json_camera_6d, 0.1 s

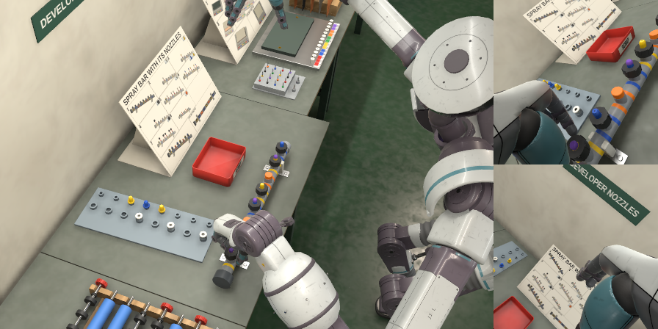R 29 -388 1580, -4 68 73, -99 -10 4, 119, tips 21 -14 152, 30 130 154, 6 130 155. L -41 230 1555, -5 68 73, 65 58 -50, 28, tips 21 -24 153, 22 -91 155, 9 -54 93. Base. Camera 1398, 4 -68 -73
{"right": {"position": [0.029, -0.388, 1.580], "rotation": [-0.103, 0.728, -0.677, -0.994, -0.101, 0.042], "gripper": 0.119, "thumb": [0.021, -0.014, 0.152], "index": [0.030, 0.130, 0.154], "middle": [0.006, 0.130, 0.155]}, "left": {"position": [-0.041, 0.230, 1.555], "rotation": [0.762, -0.452, 0.464, 0.646, 0.581, -0.495], "gripper": 0.028, "thumb": [0.021, -0.024, 0.153], "index": [0.022, -0.091, 0.155], "middle": [0.009, -0.054, 0.093]}, "base": [0.000, 0.000, 0.000]}

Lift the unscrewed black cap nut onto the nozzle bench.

{"right": {"position": [0.028, -0.388, 1.580], "rotation": [-0.103, 0.728, -0.677, -0.994, -0.101, 0.042], "gripper": 0.119, "thumb": [0.021, -0.014, 0.152], "index": [0.030, 0.130, 0.154], "middle": [0.006, 0.130, 0.155]}, "left": {"position": [-0.042, 0.229, 1.556], "rotation": [0.921, -0.256, 0.293, 0.386, 0.691, -0.611], "gripper": 0.023, "thumb": [0.021, -0.026, 0.153], "index": [0.022, -0.088, 0.154], "middle": [0.009, -0.054, 0.093]}, "base": [0.000, 0.000, 0.000]}
